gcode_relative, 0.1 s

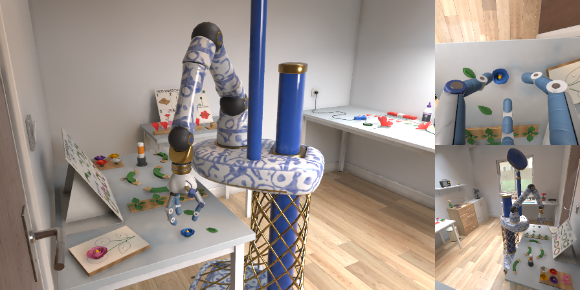R 104 413 81, 0 3 -100, 97 23 1, 58, tips 0 -37 147, 32 18 147, -32 19 147. Base. Camera -292 1222 595, 31 -90 -30, -95 -33 0

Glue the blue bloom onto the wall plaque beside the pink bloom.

G91 G1 X-0.7 Y-0.7 Z0.0 A0.0 B0.0 C0.0 S58.0
